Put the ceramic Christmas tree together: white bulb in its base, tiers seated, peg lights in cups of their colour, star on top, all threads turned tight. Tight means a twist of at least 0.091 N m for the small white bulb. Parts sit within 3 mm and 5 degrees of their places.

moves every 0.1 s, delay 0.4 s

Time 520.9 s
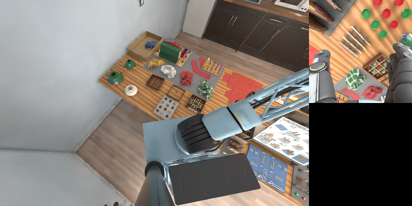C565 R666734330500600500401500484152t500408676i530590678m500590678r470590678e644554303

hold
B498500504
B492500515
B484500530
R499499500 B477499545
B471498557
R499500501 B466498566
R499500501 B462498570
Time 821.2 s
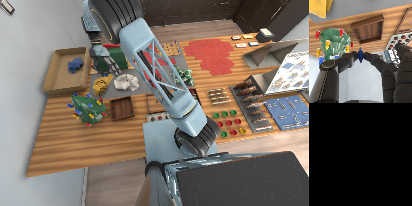C565 R409652367504581441599487489009t500483675i530594677m500516678r470594676e473542331

R468504460500518501500
R477509472500514501500
R488513484500510501500
R494512493
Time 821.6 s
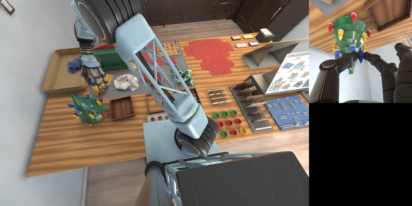C565 R393651347486581442591487460009t500483675i530594677m500516678r470594676e473534320

R499507499500502500500
hold
hold
hold
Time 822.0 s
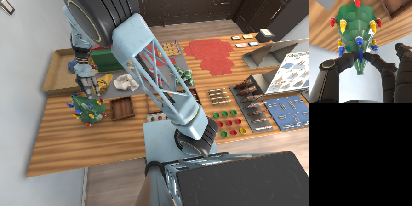C565 R386656339477581445584488447009t500483675i530594677m500516678r470594676e472532315

R500503500
R499507499
R499510499
R500510500
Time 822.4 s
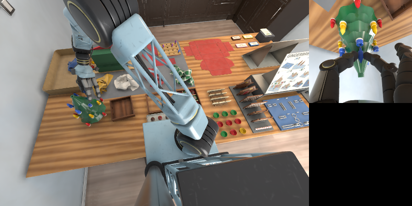C565 R386656339477581445584488447009t500483675i530594677m500516678r470594676e472532315

R501509500
R501507500
R500504500
hold
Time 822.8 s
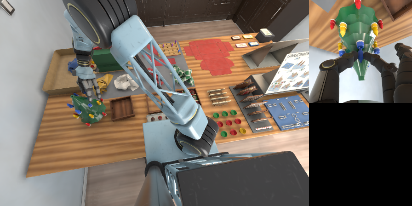C565 R386660339477581445584488447009t500483675i530594677m500516678r470594676e471534316

R500500500
hold
hold
R501500500500499501500t500504498m500492497
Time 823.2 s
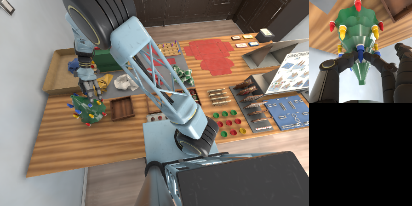C565 R386662339477580445584488447009t500483675i530594677m500516678r470594676e470535317

Rt500499500m500499500
R500500500500499500500m500501500
hold
R500500500t500499500m500501500
Rm500501500
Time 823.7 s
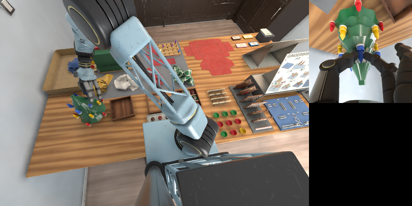C565 R386662339477580445584488447010t500483675i530594677m500516678r470594676e470535317

R501499501t500494500i500502499m500505500r500502499
R501497502t500490500i500516491m500509500r500514493
R504490508500498500500i500523487m500508500r500520489
R510483516501494500500i500523485m500505500
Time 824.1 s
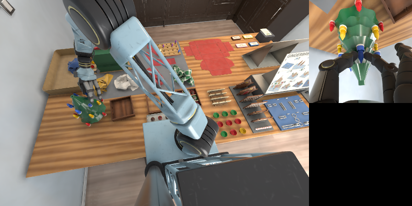C565 R386662339478580445585488448014t500481676i530594677m500518678r470594676e470535317

R521482528502488500500i500516489r500516489
R533487537502482499500r500512491
R542494544503479499500i500508493r500510492
R545499546503477499500i500505496
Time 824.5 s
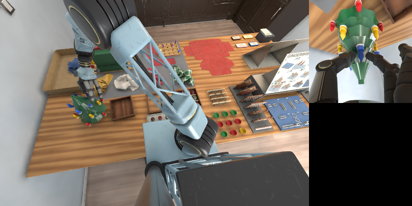C565 R388658342479581445586488451030t500472676i530616665m500526678r470611667e471534318

R547502545503476499500i500505496
R548505544503476499500
R548507543504475500500
R549508543504474500500
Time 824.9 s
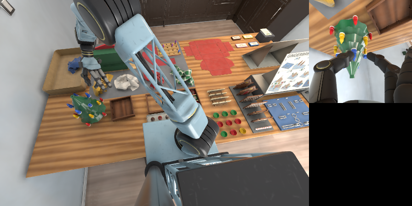C565 R403655359495583444596489475032t500471676i530622659m500526678r470623658e474537325

R548509543504474500500i500502498
R549510542504474500500
R549510542504473501500
R549510541504472502500
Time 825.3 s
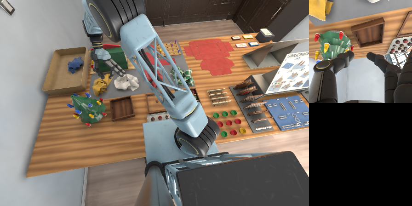C565 R420656374511585449599490505032t500471676i530623658m500526678r470624657e476541332

R548511541504472502500
R548512541505472502500
R549512541504472502500
R549511540504472502500
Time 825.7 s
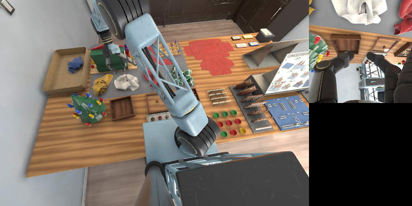C565 R440660392526588460591491540032t500471676i530623659m500526678r470624657e480542338

R549512540504471503500
R549512540503471504500
R550512540503471504500
R550512541503472504500
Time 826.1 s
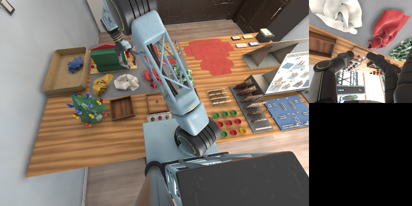C565 R459665409536590476570492571032t500471676i530623659m500526678r470624657e486541342

R549512540502472504500
R550513540501471504500e535497515
R550514540501471504500e538498516
R550513540501472504500e540500517
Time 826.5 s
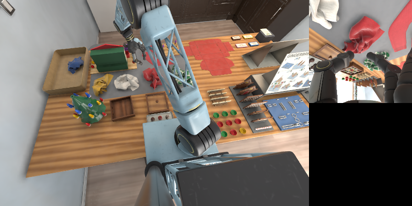C565 R479669425537593493537492592032t500471676i530623659m500526678r470624657e496538345

R550513540501473504500
R550514541500473504500
R551514541499473504500
R551514541499473504500
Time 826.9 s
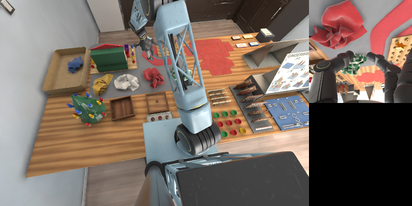C565 R501675444531595508494493600032t500471676i530623659m500526678r470624657e510538353

R551514541499474504500
R551515541499475504500
R551515542499475504500
R551516542499475503500
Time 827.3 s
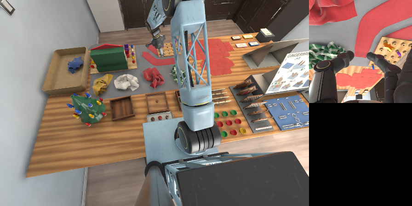C565 R521680461522596516458494591032t500471676i530623659m500526678r470624657e529542361

R551516542498476503500
R549517541498477503500
R545517537498480502500
R538516532499482501500
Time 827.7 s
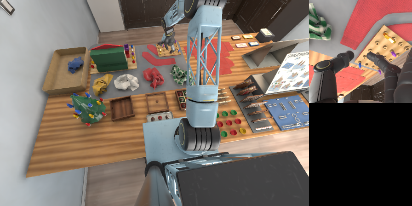C565 R538685475512597519433494574032t500471676i530623659m500526678r470624657e551554371

R527513523500486501500
R518511515500489501500
R508506507
R502502502
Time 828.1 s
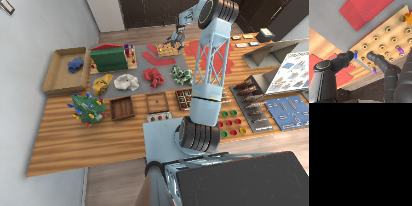C565 R559693493503599517412495547032t500471676i530623659m500526678r470624657e568573378

hold
hold
R500500500500500500500
R500506501t500503500i500502498m500496500
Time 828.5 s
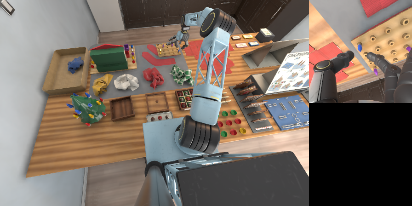C565 R563696497501599516408494538032t500471676i530623659m500526678r470624657e573580380

R500516501t500507500m500493500
R501523501t500510500m500490500
R500522500m500493500
R500515499t500503499i500502498m500495498r500499501
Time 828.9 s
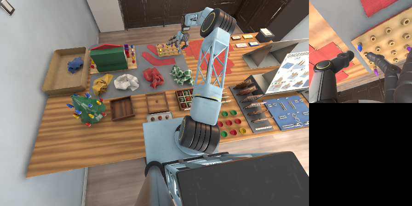C565 R564696497501599517408494539032t500471676i530623659m500526678r470624657e573580380

R500507499t500501500i500503497m500499500r500500499
R500503500t500503500m500496500
Rm500501501r500501499
Rt500504500m500501500
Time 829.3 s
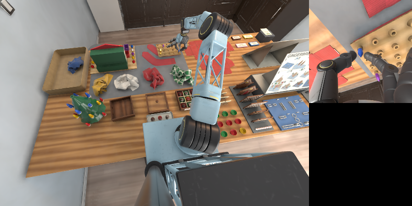C565 R564704497501599516408494539015t500480676i530622660m500518678r470624657e572585382

Rt500502499i500503498m500495498r500500501
Rt500504498i500499500m500488495r500495505
R500498500t500507497i500495504m500483494r500493506
R500486500i500492506m500485494r500492507e504493497
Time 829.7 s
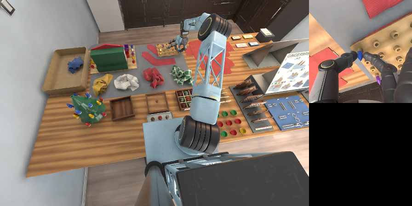C565 R564705497501599517408494539012t500481676i530621660m500517678r470625656e572585382

R499472498t500508497i500492506r500492506
R493462491500499500500t500509497i500492506m500487495r500492506
R483460482500497500500i500492505r500492506
R471463471500493500500i500492505r500492505
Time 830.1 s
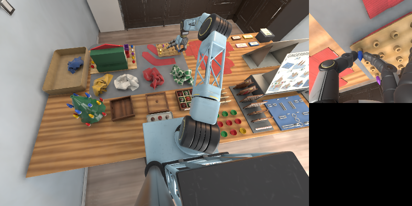C565 R563704497501599516408494539009t500482675i530618663m500514677r470619662e573585382

R463466461500490500500i500492505r500492505
R457472455499488500500i500492505r500495503
R454476453499488500500i500492505r500494503
R454480453499487500500
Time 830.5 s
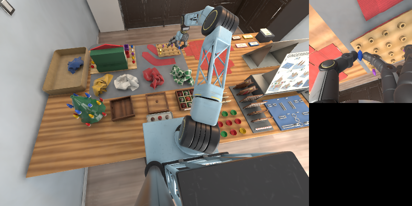C565 R559691492500599517407494536009t500482675i530609668m500515677r470611668e573569376

R454481452499487500500
R453483452499486501500r500495502
R453485451499486501500e494472478
R454486451499485500500r500495502
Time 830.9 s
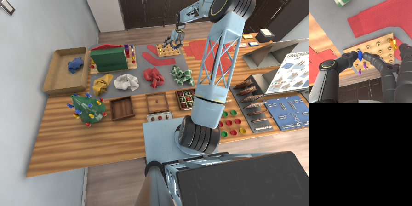C565 R542680474498598518402494520009t500482675i530600674m500515678r470603673e569550365

R454486451499485500500
R452487452499485500500
R452488452499485500500
R453489452499484500500
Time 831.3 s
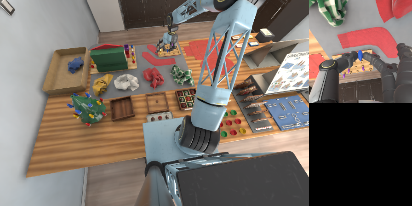C565 R524673455495598517400494501009t500482675i530598675m500515678r470598675e565536355

R453488451499484501500
R453489451499484501500
R453489452499484500500
R453490452499484500500
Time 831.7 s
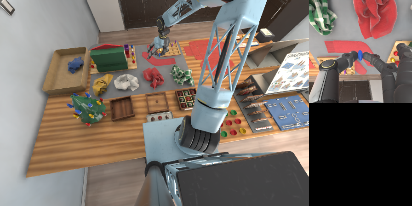C565 R505668435492598515402495480009t500482675i530598675m500515678r470596676e559527347

R453490452499484500500
R453490452499484501500e490493491
R453490452499484501500
R453491452499484500500
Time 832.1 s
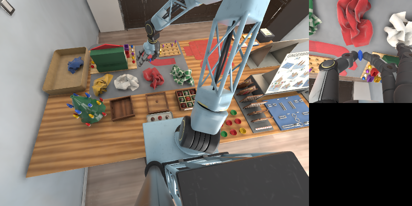C565 R486663415489599513409495459009t500482675i530598675m500515678r470596676e554521340

R453491451499485500500
R452491452499485500500
R453491452499485501500
R453492452499485501500
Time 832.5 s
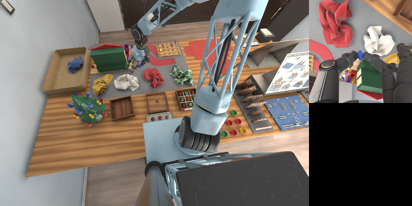C565 R465659393486599509422495437009t500482675i530598675m500515678r470596676e548517335

R453493452499485500500
R453493452500486500500
R452493452500486501500
R452493451499487501500
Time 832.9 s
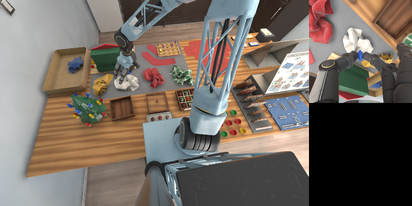C565 R446655373484599506437495422009t500482675i530598675m500515678r470596676e540515332

R453494452499487500500
R452495453499487500500
R452495452500488500500
R453497452500489501500e466511503
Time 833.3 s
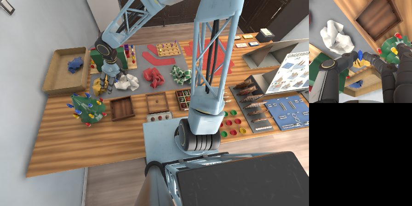C565 R427652354484599503453495412009t500482675i530598675m500515678r470596676e529516332

R455499453500490501500
R460502460
R467505467499497501500
R480510479
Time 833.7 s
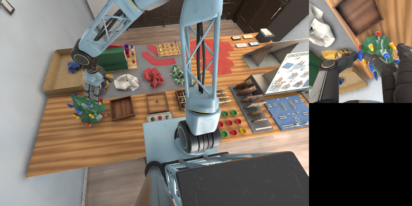C565 R407651334484599500469495405009t500482675i530598675m500515678r470596676e516519332

R490513490
R497509497
R500504499500500500500
R501500500
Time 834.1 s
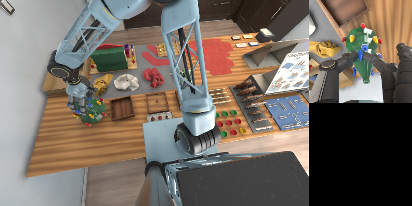C565 R395652321484599498475494403009t500482675i530598675m500515678r470596676e503524332

hold
hold
R501503501
R501507502
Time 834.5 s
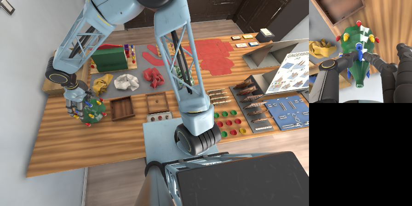C565 R393655320484599498475494403009t500482675i530598675m500515678r470596676e501525332

R501510502
R500510501
R500509500
R500508500
R500505500
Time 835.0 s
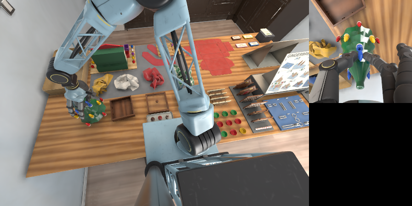C565 R393657320484599498475494403009t500482675i530598675m500515678r470596676e500526333

R501502500
hold
hold
hold
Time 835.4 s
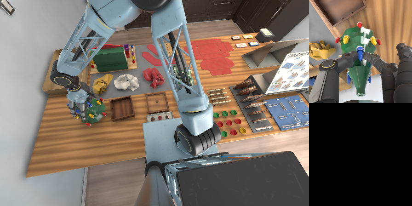C565 R393661320484599498475494403009t500482675i530598675m500515678r470596676e499527334

R500501500500501500500t500507497m500489496
R500501500500502500500t500503499m500495499
Rt500499500m500500501
Rm500501500
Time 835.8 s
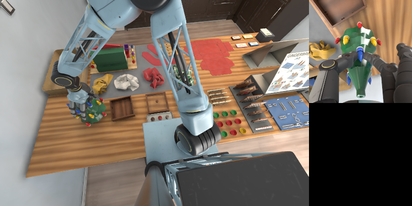C565 R393661320483599498475494403009t500482675i530598675m500515678r470596676e499527334

Rt500499500
Rt500499500m500501499
R500499500t500497500m500502499
R501496500t500493500i500506497m500507500r500507497
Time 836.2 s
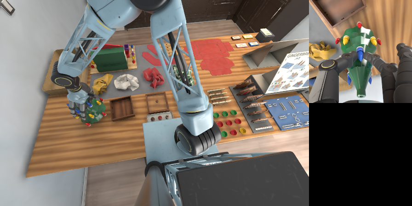C565 R393661320483599499473494404012t500481675i530598675m500516679r470596676e499526333

R503487502t500493500i500515491m500507500r500518490
R508477505t500495500i500515491r500520488
R517473517500501500500i500513491m500502500r500517489
R527477529i500510492r500513490
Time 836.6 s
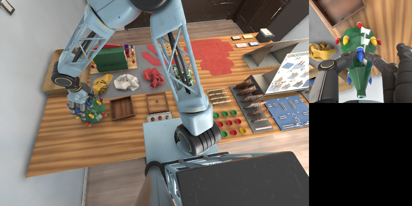C565 R393660320484599498473494404020t500477676i530601674m500520678r470599675e499526333

R535485542500504499500r500509493
R539493549500507499500i500506495r500506495
R541500552499509499500i500506495r500504497
R541504553499509499500i500506495
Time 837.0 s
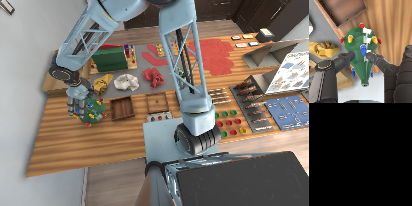C565 R401651328483599499472494404027t500474676i530614666m500524678r470619661e509521332

R541507553499509498500i500506495e528502512
R540508553500510498500i500504497e526503511
R540509553500510498500i500505496
R540510552500511498500i500505496
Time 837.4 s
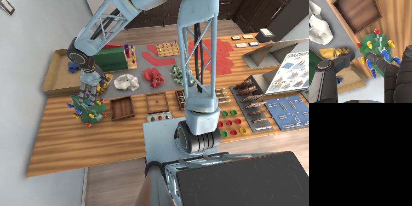C565 R415650346484599500462494408027t500474676i530616664m500524678r470625657e523519334

R539511552500511498500i500505495
R539512552500511499500i500504496
R539512553499511499500i500504496
R540512552499512498500
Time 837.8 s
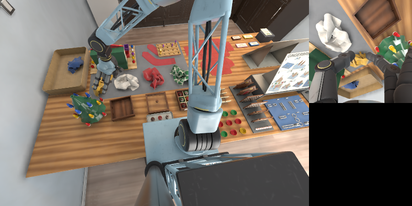C565 R431654368486599501450494414027t500474676i530621661m500524678r470625657e533521339

R539513553499512498500
R538513552500512498500
R539514553500512499500
R538514552500512499500
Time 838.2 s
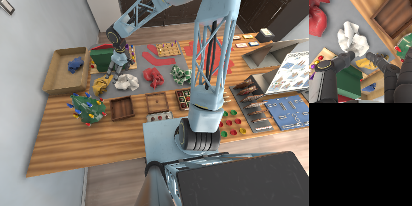C565 R447659389488599501436493423027t500474676i530621661m500524678r470625657e540524345

R538515552499512499500
R538515552499512498500i500505496
R538515553499512499500e513523521
R536515553500512499500e512525522
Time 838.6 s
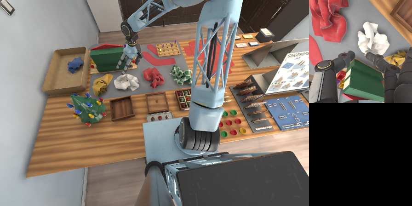C565 R463664411490600502424494435027t500474676i530621660m500524678r470625657e546531352

R537515553500512499500i500501499
R536516553499511499500
R536516554499511499500
R536516554500511499500
